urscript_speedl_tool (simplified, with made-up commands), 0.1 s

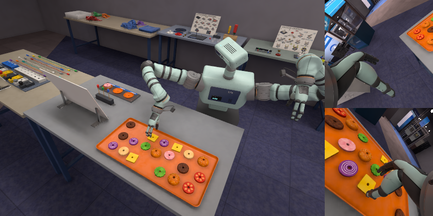R -22 725 725, 0 100 -1, -52 -1 -86, 58, tips 13 4 105, 18 75 105, 3 75 105. L 569 452 601, 0 100 0, 28 0 96, 81, tips 13 10 103, 18 -89 104, 3 -90 105. Base. Camera 782, 2 61 80, 100 -4 0

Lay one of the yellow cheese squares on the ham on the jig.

right: speedl(in_tool([0.000, -0.002, 0.083, 0.00, 0.00, 0.00]), a=5)
right: rq_move(70)
right: set_thumb([0.000, 0.000, 0.000])
right: set_index([0.000, 0.000, 0.000])
right: set_middle([0.000, 0.000, 0.000])
left: speedl(in_tool([0.000, 0.000, 0.000, 0.00, 0.00, 0.00]), a=5)
left: rq_move(0)
left: set_thumb([0.000, 0.000, 0.000])
left: set_index([0.000, 0.000, 0.000])
left: set_middle([0.000, 0.000, 0.000])
set_base([0.000, 0.000, 0.00])
